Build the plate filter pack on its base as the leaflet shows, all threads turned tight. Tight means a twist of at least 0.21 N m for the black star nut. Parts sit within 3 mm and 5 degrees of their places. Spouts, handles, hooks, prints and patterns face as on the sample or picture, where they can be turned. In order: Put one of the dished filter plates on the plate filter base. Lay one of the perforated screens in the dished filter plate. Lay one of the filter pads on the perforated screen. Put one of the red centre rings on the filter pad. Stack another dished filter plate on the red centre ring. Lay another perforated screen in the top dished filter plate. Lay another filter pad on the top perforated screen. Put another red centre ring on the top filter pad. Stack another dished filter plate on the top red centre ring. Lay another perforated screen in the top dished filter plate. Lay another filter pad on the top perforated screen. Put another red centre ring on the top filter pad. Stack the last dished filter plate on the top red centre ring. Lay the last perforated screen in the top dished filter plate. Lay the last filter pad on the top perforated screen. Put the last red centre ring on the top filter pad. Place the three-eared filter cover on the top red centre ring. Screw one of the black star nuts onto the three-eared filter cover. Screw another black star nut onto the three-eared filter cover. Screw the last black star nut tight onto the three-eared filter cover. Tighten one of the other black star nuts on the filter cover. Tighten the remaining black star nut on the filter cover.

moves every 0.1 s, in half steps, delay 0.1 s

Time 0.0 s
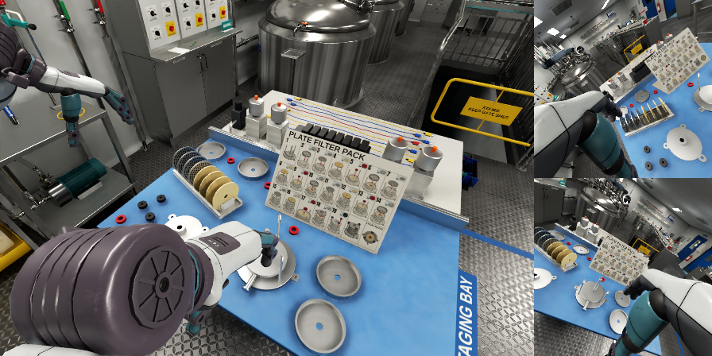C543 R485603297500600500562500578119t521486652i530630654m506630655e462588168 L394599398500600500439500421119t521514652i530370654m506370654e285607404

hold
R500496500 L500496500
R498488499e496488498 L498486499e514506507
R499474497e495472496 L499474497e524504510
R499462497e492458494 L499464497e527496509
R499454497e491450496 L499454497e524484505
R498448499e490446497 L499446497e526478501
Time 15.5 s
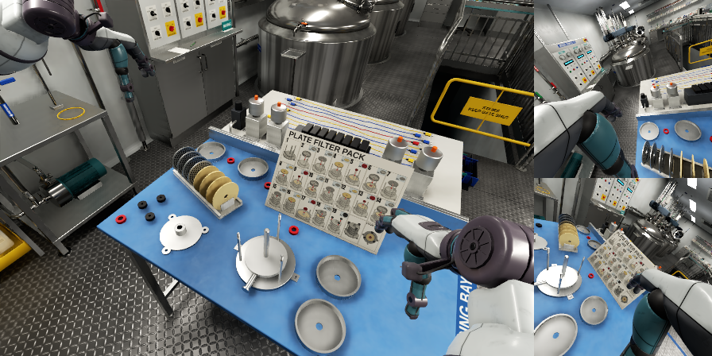C543 R564627318501600500502500600119t522470642i530646643m506646644e528599190 L409588436520598507498508400119t521514652i530370654m506370654e290578406

R452608488499478502500t500501500e490506484 L496622531502464483500e493558505
R452602488501478503500i500501500 L497616534502464483500e497554505
R452606488501478503500m500501500 L498622532502462483500e505558507
R451604487502478501500 L498620532503462484500e505560507
R451602487500478500500 L498618532503464484500e513558506
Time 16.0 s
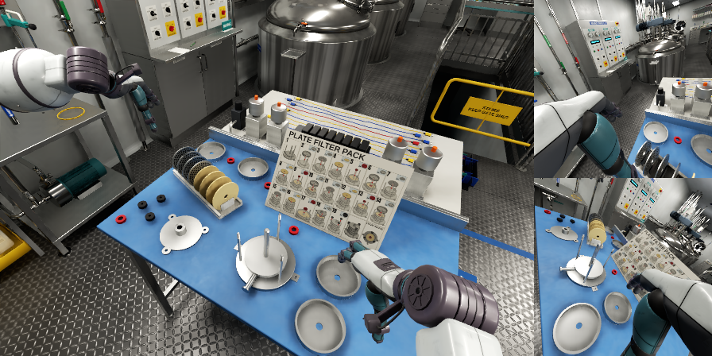C543 R552653315500600500483500599119t521471642i530645644m506645644e524601183 L409617444530594517530507405119t521514652i530370654m506370654e288592407

R449596486500478500500t500499500 L497618534503464486500e513558506
R451584487499480502500 L497618534503464486500e517558506
R458558491500486500500 L497612534503464486500e520558505
R470534492500492500500 L497600534503468486500e521552503
R485514495 L498574528501476489500e514540503
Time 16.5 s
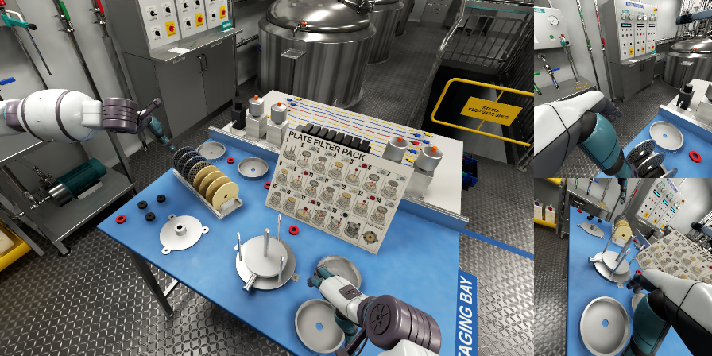C543 R540674312501600500466501594119t521471642i530645644m506646644e524602182 L408646453535589529559503419119t521514652i530370654m506370654e291607409

R495504497 L498546517502484492500e511526501
L500520509
hold
hold
hold
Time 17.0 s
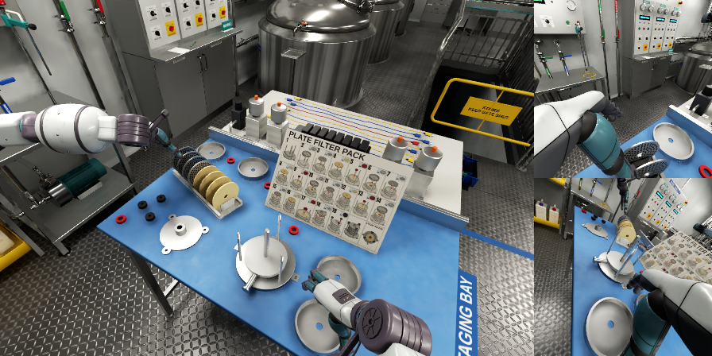C543 R538676311501600500465500594119t521471642i530645644m506646644e523601181 L408657458536587534569500428119t521514652i530370654m506370654e294613409

hold
Lt500502500i500497499m500499500
Lt500511496i500489495m500492496
Lt500520489i500480488m500487491
Lt501526482i500476482m500477483
Lt500520484i500480481m500476482
Lt499510489m500485487
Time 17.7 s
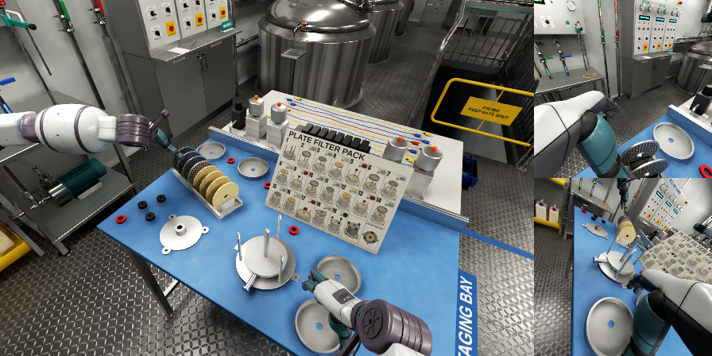C543 R538676311501600500465501594119t521471642i530645644m506646644e523601181 L408657458536587534569500427119t522533642i530353644m506356645e294613409

Lt499504495i500494494m500493493
Lt500502497
Lt500500499i500500501m500501501
R498514499 Lt500496502i500505504m500505505
R498534499501498503500 Lt500493507i500508507m500508508
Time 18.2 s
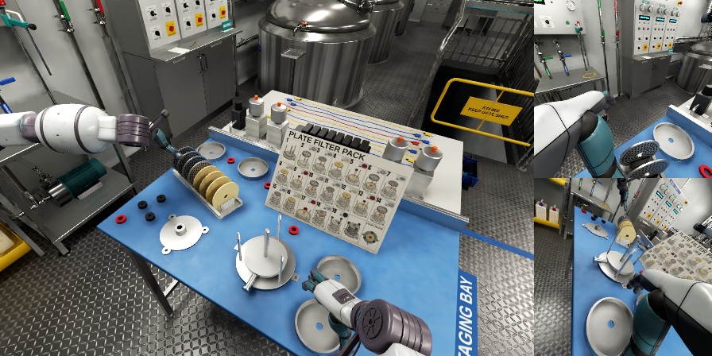C543 R538676311501600500465500594119t521471642i530645644m506646644e523601181 L408657458536587534569500427119t522544630i530341632m506341633e294613409

R498552499 Lt500490510i500510509m500510509
R498560499 Lt500488509i500511509m500511509
R498556499 Lt500488508i500511509m500511509
R498544499 Li500512508m500511508
R499524502 Li500511508m500511507
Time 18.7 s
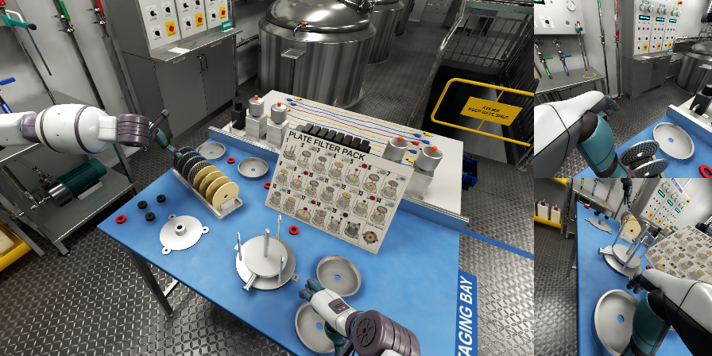C543 R537689311499600500464500593119t521471642i530645644m506646644e525602184 L408657458536587534569500427119t521528643i530356645m506357647e294613409

R500510500 Lt500498501i500512507m500511506
Lt500498501i500511506m500511504
Lt500496502i500512503m500512502
Lt500493504i500511502m500511501
Lt500491505i500509500m500510500
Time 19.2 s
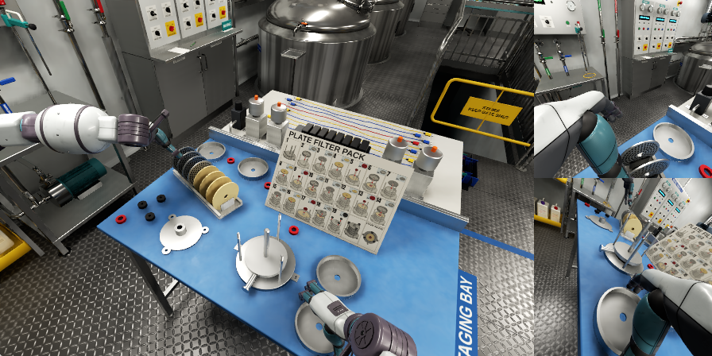C543 R537691311500600500464500593119t521471642i530645644m506646644e525602184 L408657458536587534569500427119t522522647i530375654m506375654e294613409

Lt500490505i500508500m500510500
Lt500489504i500509500m500510500
Lt500489502i500510500m500511500
Lt500491501i500510500m500511500
Lt500492500i500510500m500511500
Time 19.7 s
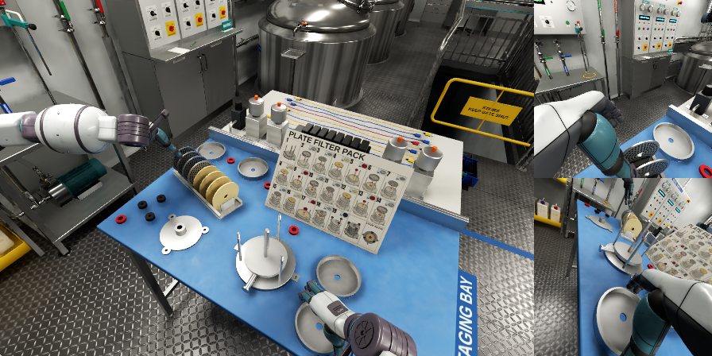C543 R537691311500600500464500593119t521471642i530645644m506646644e525602184 L408657458536587534569500427094t521506654i530390654m506391654e294613409

Rt500503502i500496503m500497502 Lt500492500i500511500m500511500
Rt500505504i500494504m500495504 Lt500490500i500511500m500511500
Ri500494504 Lt500490500i500511500m500511500
Ri500493504m500495504 Lt500490500i500511500m500511500
Rt500502501i500494503m500495503 Lt500490500i500511500m500511500
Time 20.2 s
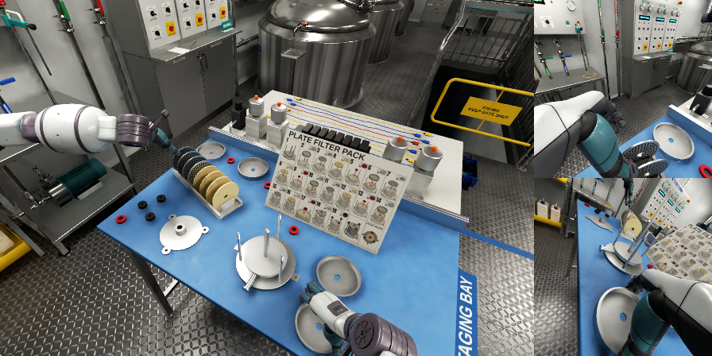C543 R537691311500600500464500593119t521475646i530640648m506641648e525602184 L408657458536587534569500427063t522492654i530407654m506409654e294613409

Rt500502501i500498501m500495503 Lt500489500i500511500m500511500
Rt500502501i501500500m500494503 Lt500489500i500511500m500505500
Rt500503502m500495503 Lt500489500i500505500m500505500
Rt500504503m500494503 Lt500489500i500504500m500504500
Rt501505503m500494503 Lt500489500
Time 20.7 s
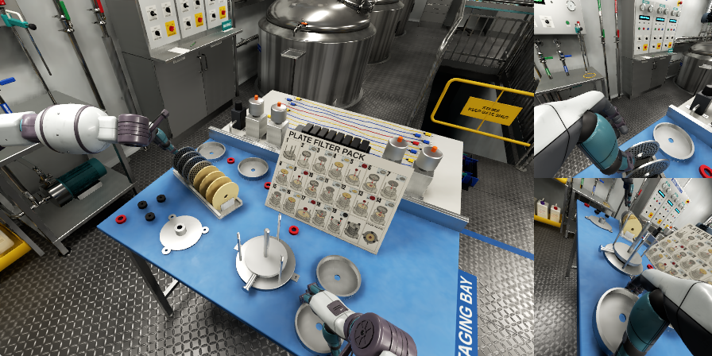C543 R537691311500600501464499593119t521478648i530638649m506636652e525602184 L408657458536587534569500427034t522476654i530422655m506421655e294613409

Rt501506503i499500500m500498500 Lt500488500
Rt500507503 Lt500497499i500502500
Rt500506503 Lt500491497i500506498m500503499
Rt500501501i500498501 Lt500497500i501500500m499500500
Rt500510503i500492503m500494502 Lt500497500i500501500m500501500
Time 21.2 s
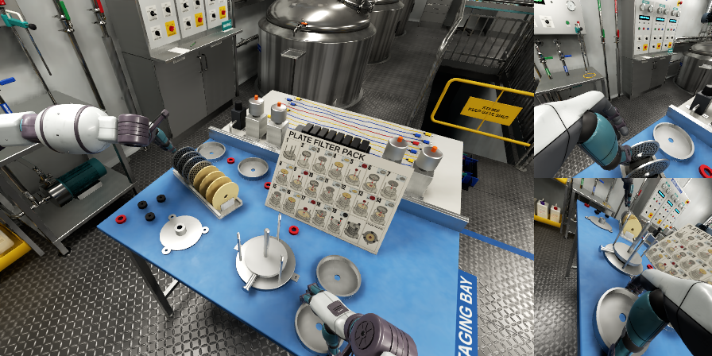C543 R537691311500600501464499593119t521484651i530639649m506636652e525602184 L408657458536587534569500427016t522462652i530427654m506425654e294613409

Rt501521505i500486505m500490502 Lt501493499i500504499m500502499
Rt501529505i500481505m500487502 Lt500501500i500498500m500499500
Rm500487502 Lt499500501
R499504502m500487502
R498502504
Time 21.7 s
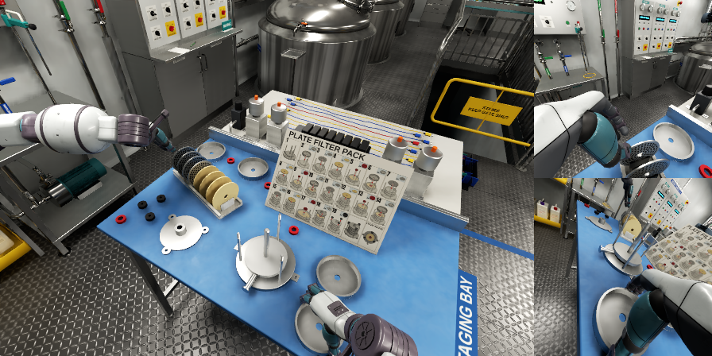C543 R537691311499600501464499593119t522488652i530636650m506635653e525602184 L408657458536587534569500427016t521461653i530424654m506424654e294613409

R498502504i499483505m500487502
hold
hold
R499492502
R499480502
R498460504498504499500
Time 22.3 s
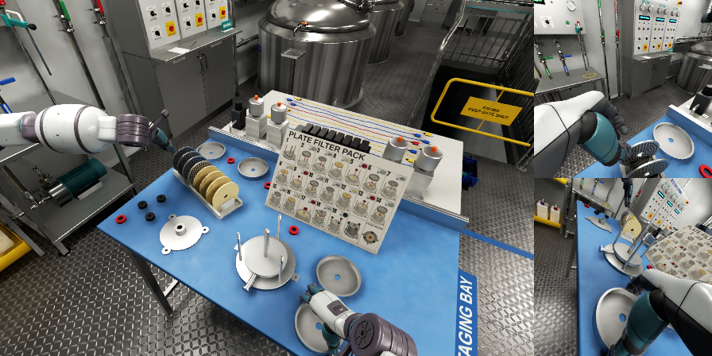C543 R537690311499600501464499593119t522487652i530635650m505634653e525602184 L408657458536587534569500427016t521460653i530423654m506424654e294613409

R497440505500506500500 L498500499
R492414507500508500500
R489400513500510500500t499527505e494498488
R486394520500512500500e497502492
R480396528500512500500
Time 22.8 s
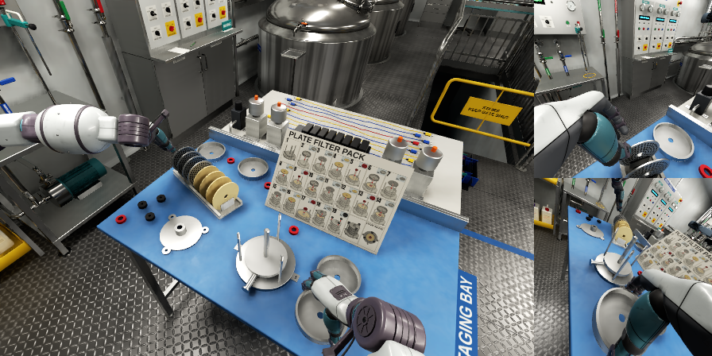C543 R536673313500600500470500596119t522487652i530635650m505634653e523601182 L408657457536587534569500427016t521460653i530423654m506424654e294613409

R471398537500512500500
R462406546500512500500
R457416557500512500500
R451426565500512500500
R445440571500512500500
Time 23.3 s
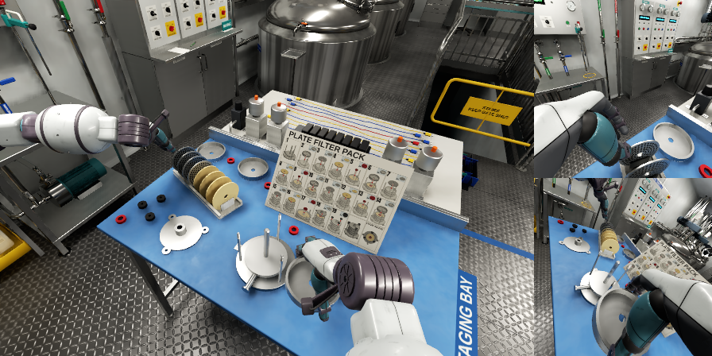C543 R527651324500600500481500598119t522486652i530635650m505634653e526601186 L408657457536587534569500427016t521460653i530423654m506424654e294613409

R440454578500512500500
R438466583503512499500
R435478584503512499500
R436486582503512499500e531490588
R438494577500512500500
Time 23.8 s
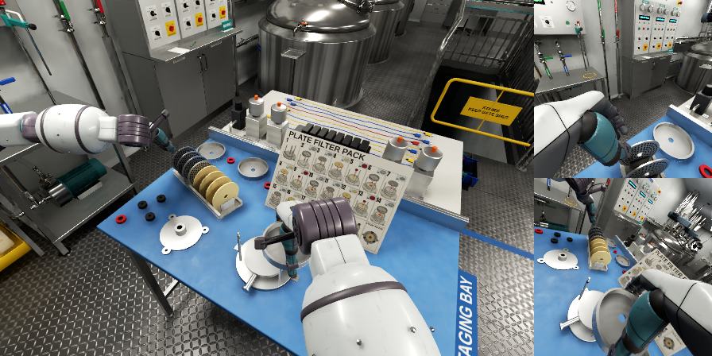C543 R512642344500600500491500600119t522486652i530635650m505634653e534600205 L408658458536587534569500427016t521460653i530423654m506424654e294613409

R448496566500510500500
R457500552502508501500
R473502533503504499500
R483506516503502499500
R494508504
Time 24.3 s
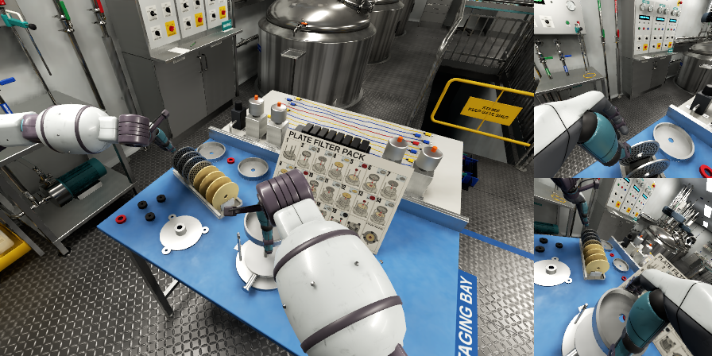C543 R501643358500600500498500600119t522486652i530635650m505634653e539599223 L408658458536587534569500427016t521460653i530423654m506424654e294613409

R498508499
R501504498
hold
Rt498528505i500484505m501488502
hold
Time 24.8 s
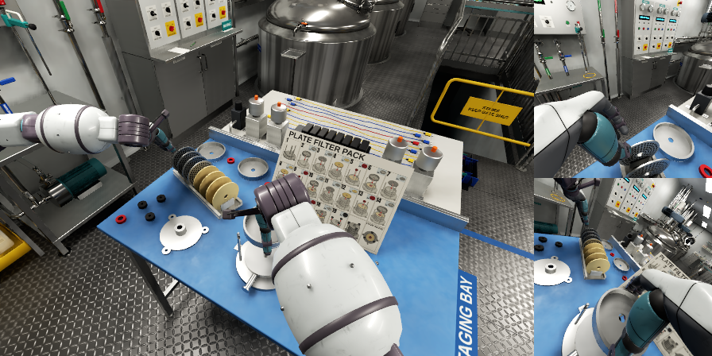C543 R501646358500600500499500600119t522486652i530635650m505634653e539600224 L408658458536587534569500427016t521460653i530423654m506424654e294613409

hold
R498496499
R497500501
R497504501t501527504i499484504
R497506501
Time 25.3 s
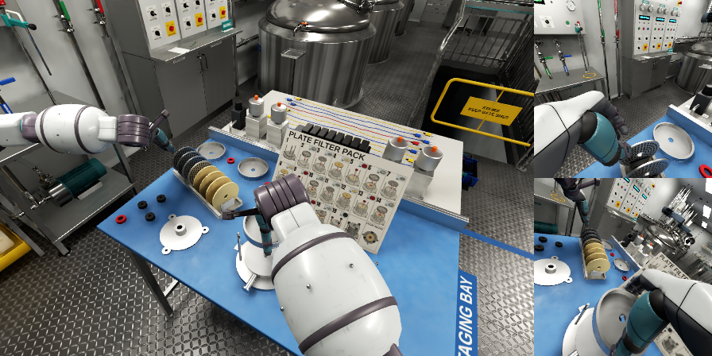C543 R501646358500600500499500600119t520487652i531636650m506634653e539600224 L408658458536587534569500427016t521460653i530423654m506424654e294613409

R498506499
R498506499
R500506500
R500506500
hold
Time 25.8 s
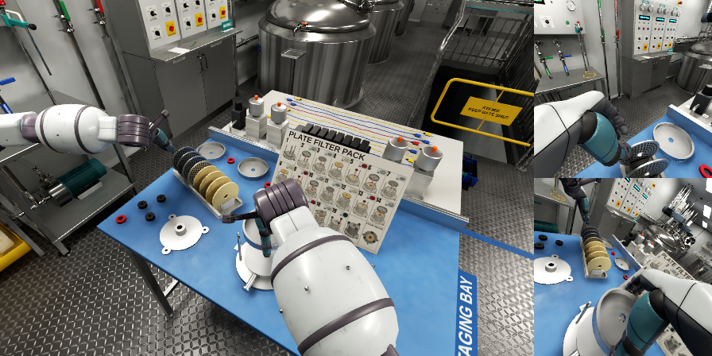C543 R501649358500600500499500600119t521488652i530635650m506634653e539600224 L408658458536587534569500427016t521460653i530423654m506424654e294613409

hold
R498496499t501527505m500487501
hold
hold
R500514500498500499500
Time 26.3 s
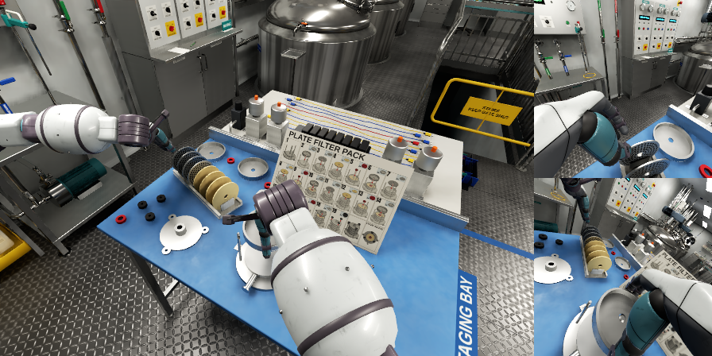C543 R501650358500600500499500600119t522487652i530635650m506633653e539601224 L408658458536587534569500427016t521460653i530423654m506424654e294613409

R500534500496500500500
R499556502493500501500
R501564503491500500500e503510517
R499572502492500498500e502508523
R498570504492500498500
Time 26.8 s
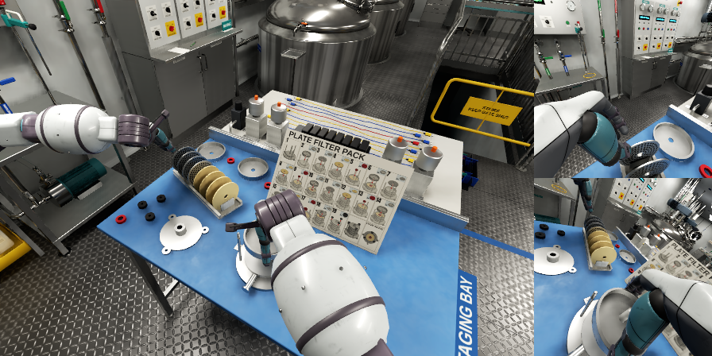C543 R501662358499600495499505600119t522487652i530635650m506633653e539603226 L408658458536587534569500427016t521460653i530423654m506424654e294613409

R497566501494500499500
R499556502496500500500
R498542499
R500526500498500499500
R500508500
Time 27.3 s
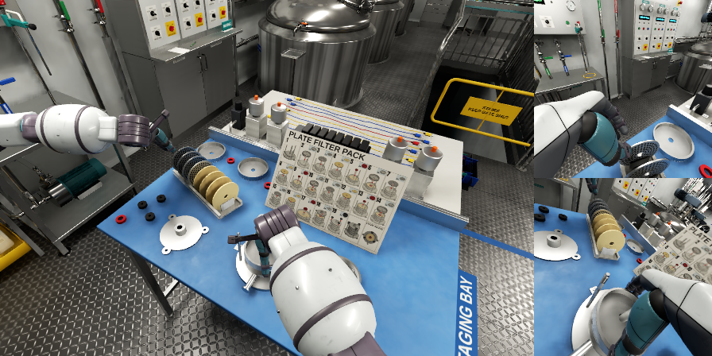C543 R501677359500600490499510600119t522487652i530635650m506633653e540607231 L408658458536587534569500427016t521460653i530423654m506424654e294613409

hold
hold
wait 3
R498496499t500514503i499493502m500494501
R498494499t501500500i500499500m500499500
R498486499t500499500i500501500m500501500
